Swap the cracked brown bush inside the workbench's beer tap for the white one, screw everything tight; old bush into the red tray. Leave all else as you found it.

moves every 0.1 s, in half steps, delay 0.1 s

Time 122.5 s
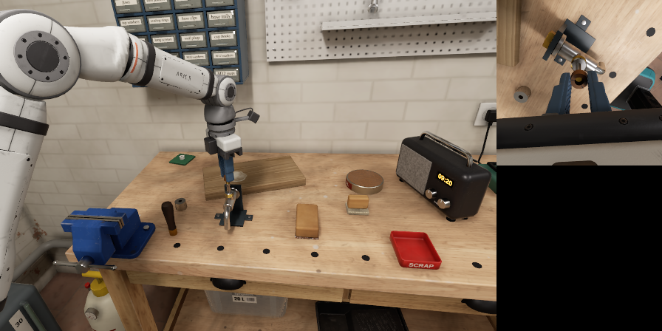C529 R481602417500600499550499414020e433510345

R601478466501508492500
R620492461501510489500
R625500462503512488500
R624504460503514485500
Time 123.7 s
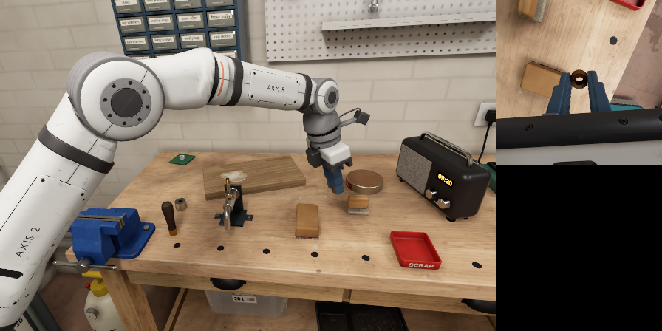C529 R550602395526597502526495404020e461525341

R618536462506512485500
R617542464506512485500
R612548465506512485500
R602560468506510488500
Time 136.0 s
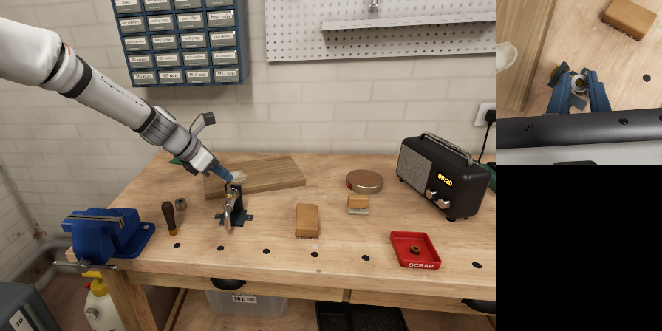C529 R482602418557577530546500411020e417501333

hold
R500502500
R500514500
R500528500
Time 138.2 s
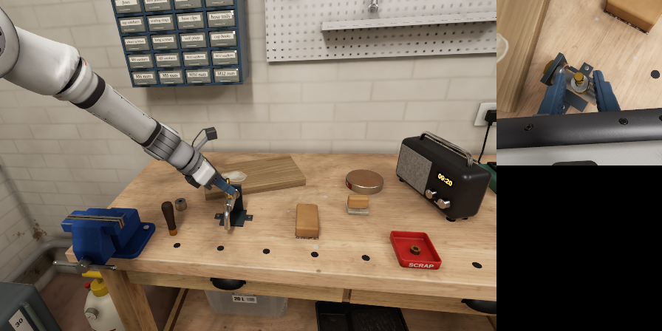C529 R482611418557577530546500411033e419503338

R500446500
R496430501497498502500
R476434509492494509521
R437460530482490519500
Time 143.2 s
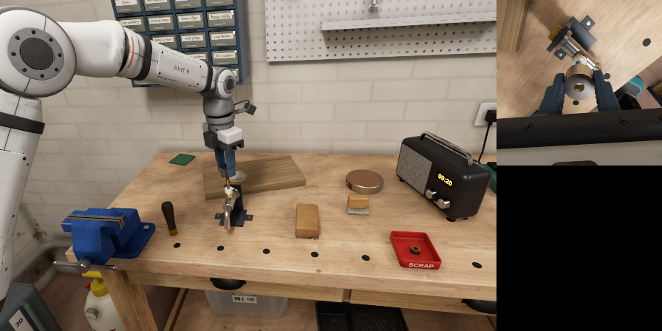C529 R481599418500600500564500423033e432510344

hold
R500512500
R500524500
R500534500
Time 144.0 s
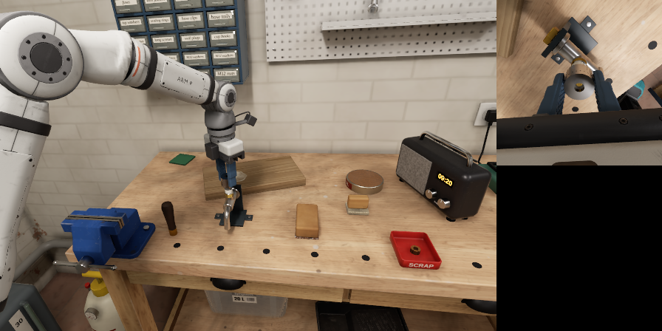C529 R481607417500600500564500423033e433511346

R500528500500504500500
R500524500500518500500
R500516500500540500500
R499512498500576500500
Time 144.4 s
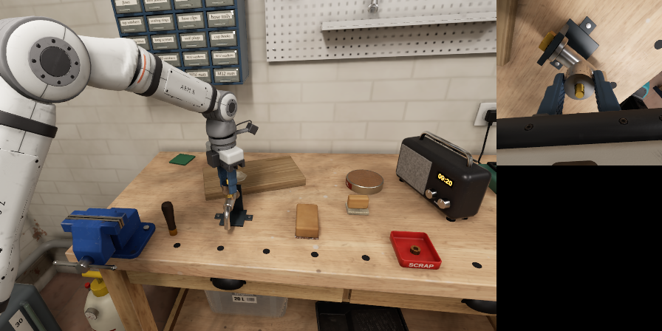C529 R481612418500600500557500418033e434512348

R500510500500608500500
R500506500500622500500
R500504500500626500500
R500504500500628500500
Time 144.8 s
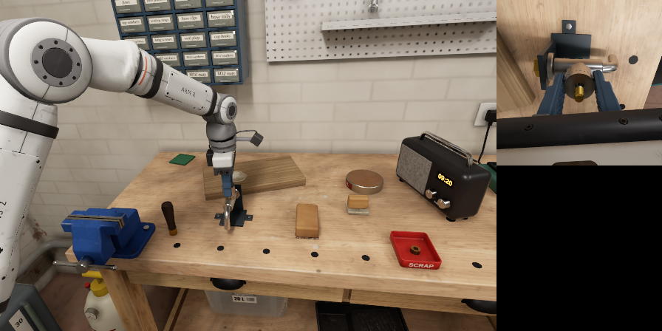C529 R481613418500600500487500401034e434513348

R500504500500628500500
R500504500500628500500
R500504500500628500500
R500504500500628500500
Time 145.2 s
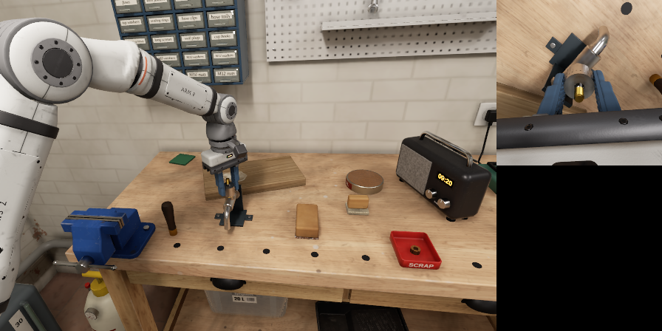C529 R481613418500600499414500449033e434513349

R500504500500628500500
R500504500500628500500
R500504500500628500500
R500504500500628500500
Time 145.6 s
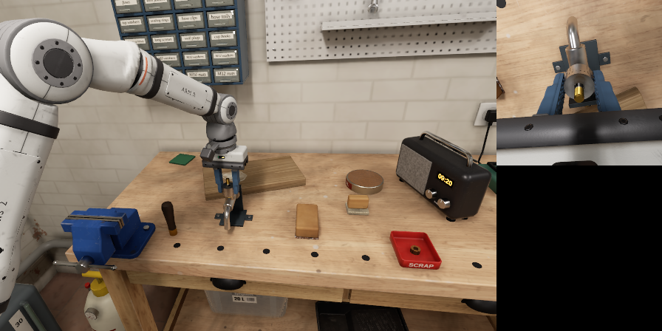C529 R481613418500600499407501535033e434513349

R500504500500628500500
R500504500500628500500
R500504500500628500500
R498504501500628500500
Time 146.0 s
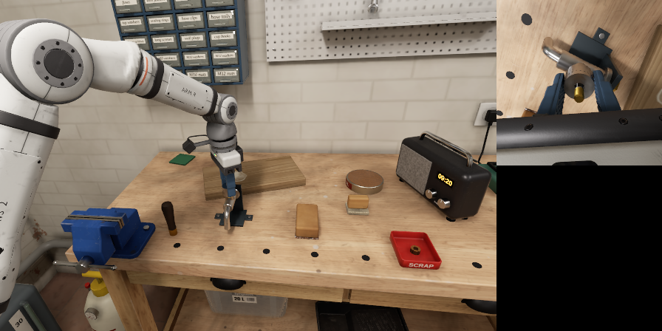C529 R481613417500600499470501595033e435513349

R498504501500628500500
R498504501500628500500
R498504501500628500500
R498504501500628500500
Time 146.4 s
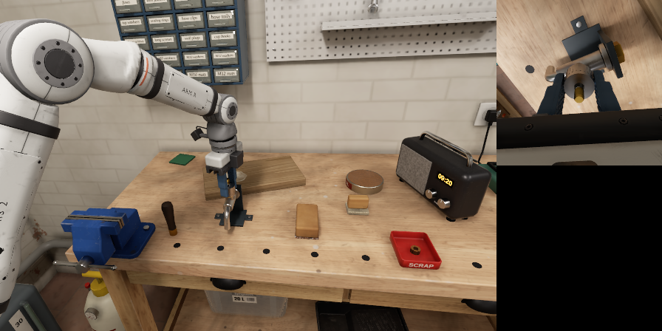C529 R481613417500600499556501583033e435513349

R498504501500628500500
R500504500500626500500
R500504500500618500500
R500504500500578500500
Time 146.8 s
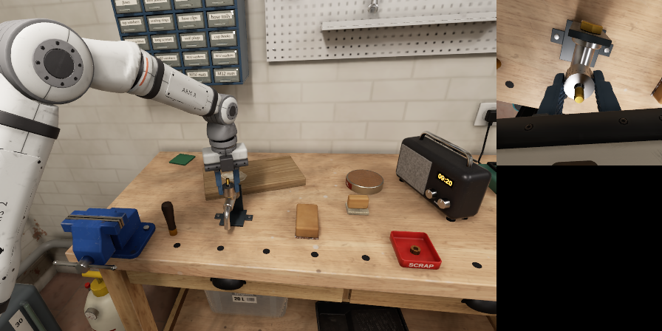C529 R481614417500600499600500509033e435513349

hold
R500504500500506500500
hold
hold
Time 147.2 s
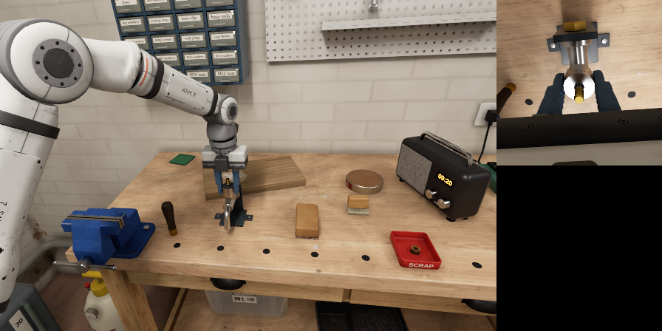C529 R481614417500600500599500485033e435513349

R500500500
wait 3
R500502500500500500510
R500504500500490500507
R500504500500448500500
R500500500500404500500
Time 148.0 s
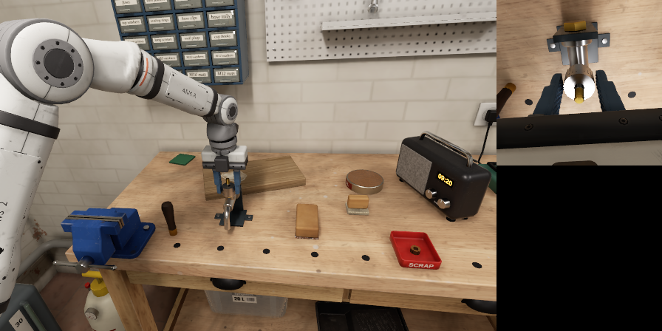C529 R481614417500600499599500487041e435513349

R500498500500380500500
R500498500500374500500
R500500500500372500500
R500498500500372500500
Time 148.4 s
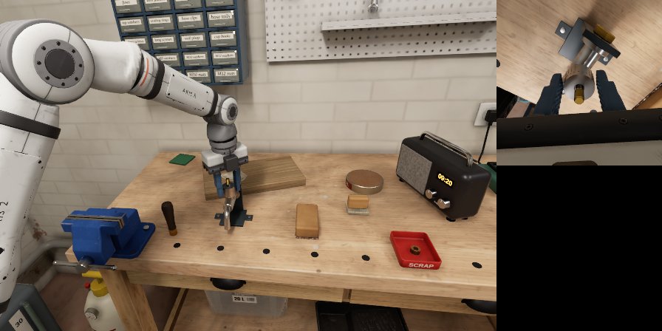C529 R481614418500600499581501558040e435513349

R500498500500372500500
R500498500500372500500
R499500498500372500500
R499500498500374500500
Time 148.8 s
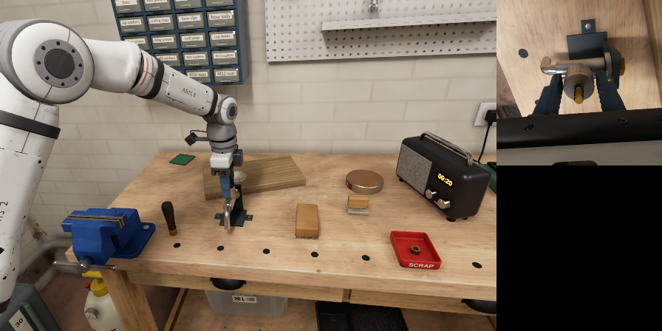C529 R481614418500600499504501600040e435513349

R500500500500374500500
R500498500500372500500
R500498500500372500500
R500498500500372500500
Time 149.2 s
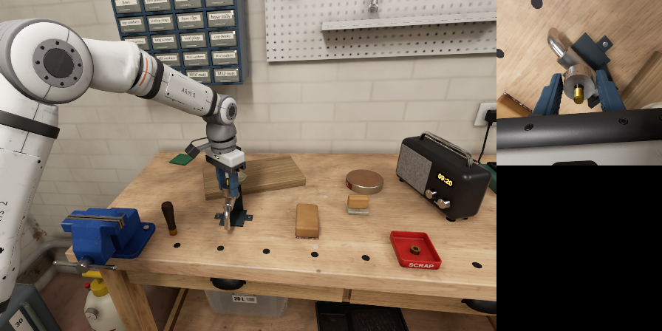C529 R481614418500600499425501566040e434513349

R500500500500372500500
R500500500500374500500
R500500500500374500500
R500500500500372500500
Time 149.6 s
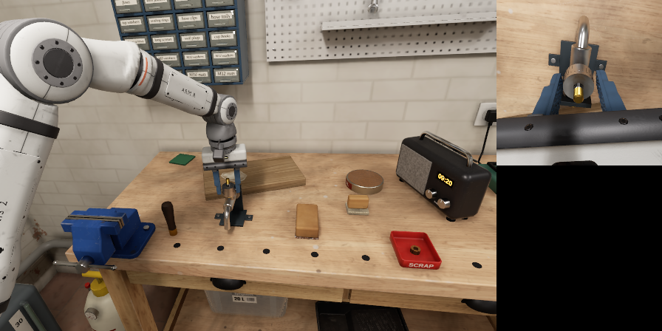C529 R480614418500600499402500482040e434513349

R500500500499372498500
R500498500499372498500
R500498500500372500500
R502498499500382500482
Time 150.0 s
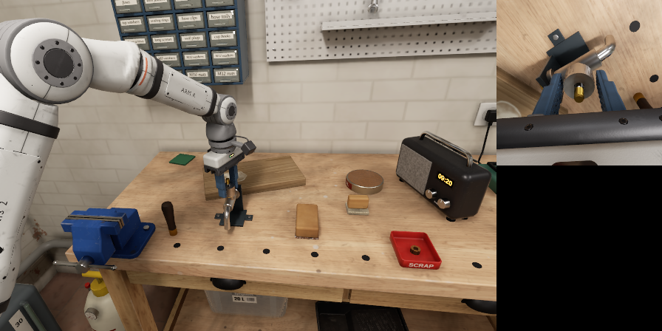C529 R480614418500600499453499412040e434513349

R502500499500422500500
R500500500500476500500
R500500500500544500500
R500500500500596500500
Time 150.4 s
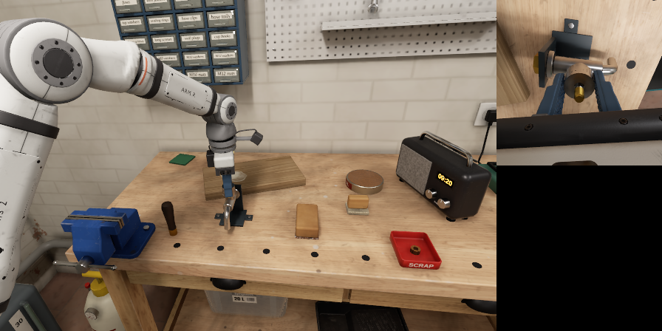C529 R481613417500600499506499400034e434513349

R500500500500622500500
R500500500500628500500
R500500500500628500500
R500500500500628500500
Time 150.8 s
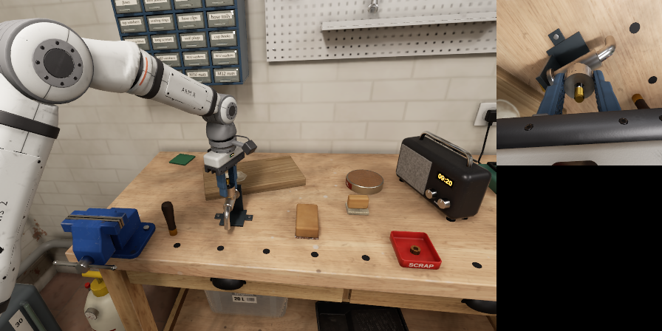C529 R481614418500600499436499423033e434513349

R500500500500628500500
R500500500500628500500
R499500498500628500500
R499500498500628500500
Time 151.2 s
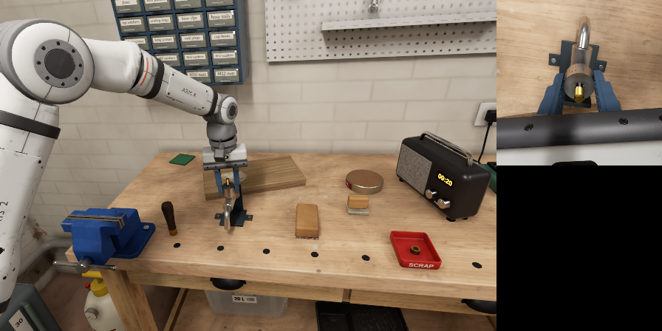C529 R481614418500600499400500503033e435513349

R499500498500628500500
R499500498500628500500
R499500498500628500500
R499500498500626500500
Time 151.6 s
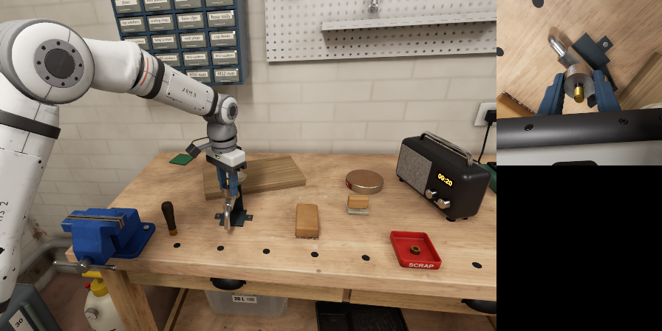C529 R481614418500600499440500580033e435513349

R497500500500626500500
R497500500500628500500
R497500500500628500500
R498500501500628500500
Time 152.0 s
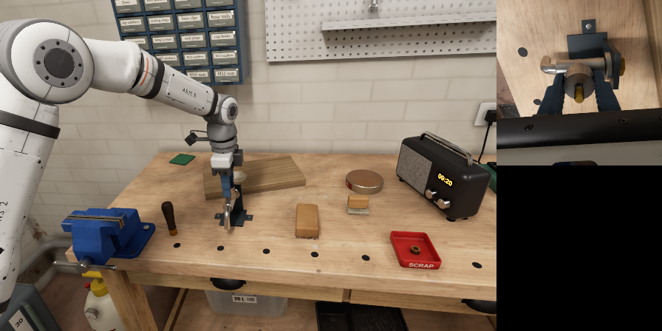C529 R481614417500600500525501597033e435513349

R498500501500628500500
R498500501500628500500
R498500501500628500500
R498500501500620500510
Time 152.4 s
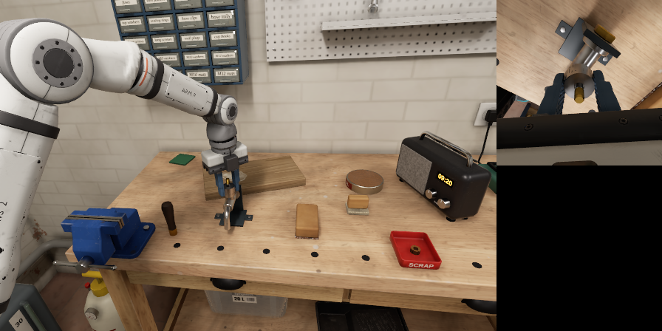C529 R481614417500600500591500541033e434513348

R498500501500578500507
R498500501500522500500
R500500500500454500500
R502500499500404500500
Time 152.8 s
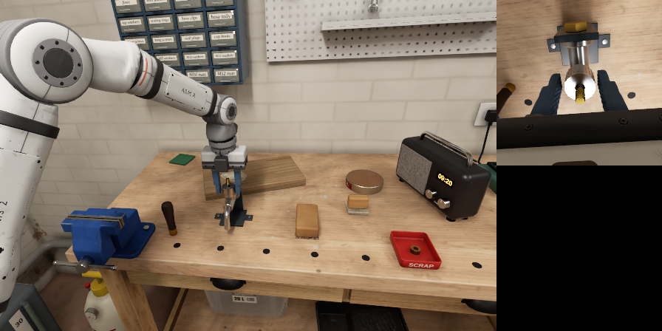C529 R480614418500600500599500487043e434513349

R502500499500378500500
R500498500500374500500
R499498498500372500500
R500500500500372500500
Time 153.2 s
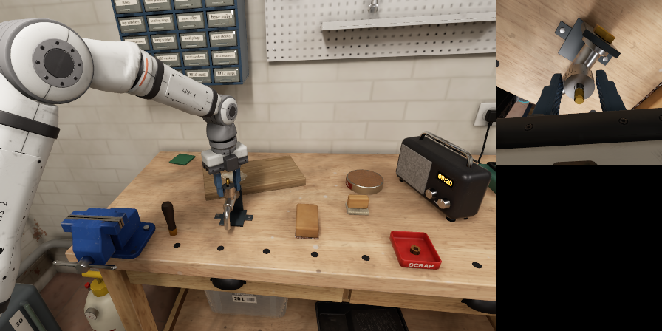C529 R481614418500600500581500558040e434513349

R500500500500372500500
R500500500500372500500
R500498500500372500500
R500500500500374500500
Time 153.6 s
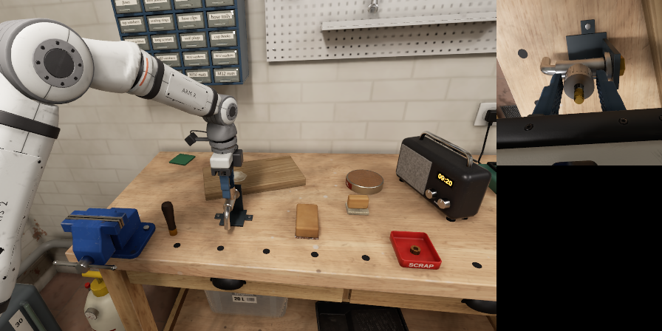C529 R481614418500600500504500600040e434513349

R500500500499374498500
R500500500499372498500
R500498500500372500500
R500500500500372500500
